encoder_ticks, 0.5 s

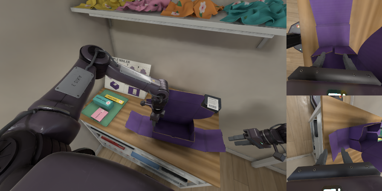R joints 87 51 -116 63 -57 43 100, 529 -330 123, -6 53 -85, -11 84 53, 44. L joints 95 24 -122 93 -60 3 71, 475 111 106, 0 0 -100, 100 4 0, 59. Torso joints 816. Base. Camera 126 32 726, 61 29 -74, 43 -90 0
3039,2632,723,2764,1394,2532,3186,44,3130,2320,664,3106,1364,2082,2856,59,816,0,0,2048

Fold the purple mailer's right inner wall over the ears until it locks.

2932,2489,728,2621,1457,2550,3183,34,3120,2318,658,3103,1371,2076,2855,60,815,0,0,2048
